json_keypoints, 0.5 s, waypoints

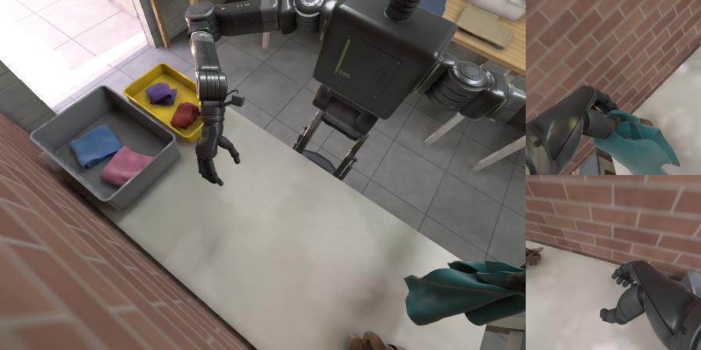R 494 -136 251, -3 57 -82, 100 5 0, 64, tips 15 10 125, 21 92 126, 4 86 125, -12 87 121, -28 88 109. L 381 485 420, 36 -8 -93, -89 26 -37, 1, tips 17 -43 122, 22 -59 125, 4 -59 125, -13 -56 122, -27 -55 109. Base. Camera 713 95 892, -38 -21 -90, -60 79 7
{"right": {"points": [497.6, -204.7, 349.9, 452.1, -138.7, 251.1, 536.2, -134.2, 251.3], "thumb": [15.0, 9.8, 124.6], "index": [21.0, 91.6, 125.7], "middle": [4.3, 86.5, 125.3], "ring": [-12.0, 86.7, 121.3], "little": [-27.8, 88.5, 109.3]}, "left": {"points": [337.2, 495.1, 531.3, 371.1, 488.0, 415.9, 390.0, 482.4, 423.7], "thumb": [16.7, -43.0, 121.8], "index": [22.2, -59.5, 125.2], "middle": [3.9, -58.9, 125.3], "ring": [-13.0, -55.6, 122.4], "little": [-27.3, -54.9, 108.9]}, "base": [0.0, 0.0, 0.000]}

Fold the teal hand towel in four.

{"right": {"points": [482.4, -229.0, 349.8, 450.9, -147.8, 260.6, 518.5, -149.7, 260.7], "thumb": [15.5, 18.7, 124.1], "index": [21.0, 85.8, 126.3], "middle": [4.3, 80.8, 125.3], "ring": [-12.8, 82.4, 121.3], "little": [-27.8, 84.5, 109.3]}, "left": {"points": [355.6, 441.5, 596.8, 392.8, 437.5, 482.4, 411.1, 435.5, 490.1], "thumb": [19.3, -69.2, 107.9], "index": [20.1, -40.5, 117.1], "middle": [4.5, -48.7, 120.7], "ring": [-12.6, -53.2, 121.5]}, "base": [0.0, 0.1, 0.000]}
